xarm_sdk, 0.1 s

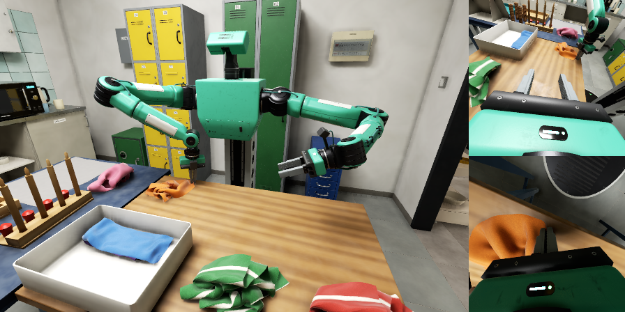R 351 -105 13, 3 -4 -100, -55 83 -4, 3. L 530 312 206, 13 -93 -34, -99 -14 -1, 52. Base. Camera 1189 341 516, -89 -26 -38, -28 96 0
right.set_servo_cartesian([350.5, -105.1, 13.0, -177.5, 0.2, -146.5])
right.set_gripper_position(20)
left.set_servo_cartesian([530.1, 311.7, 205.8, -177.9, -70.1, -84.0])
left.set_gripper_position(401)
base.move(0.0, 0.0, 0.0)

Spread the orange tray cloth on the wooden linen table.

right.set_servo_cartesian([350.4, -104.9, 8.4, -177.5, 0.2, -146.5])
right.set_gripper_position(69)
left.set_servo_cartesian([530.4, 312.0, 205.5, -178.1, -70.1, -83.8])
base.move(0.0, 0.1, 0.0)
